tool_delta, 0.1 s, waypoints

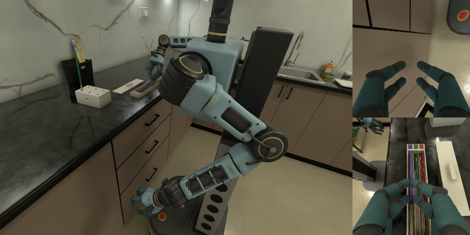R -113 351 982, -23 82 -52, -92 0 40, 0, tips 19 -8 131, 19 5 131, -19 10 131, -19 -9 131. L -88 654 379, -58 77 26, 71 64 -30, 20, tips 19 18 131, 19 -18 131, -19 -18 131, -19 18 131. Base. Camera 1283, 5 53 84, 100 -9 0

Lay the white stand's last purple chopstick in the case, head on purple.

R495499511500500499500t500502499i500496498m500495498r500505498 L500500500500500500499t500500500i500500500m500500500r500500500 B500500500
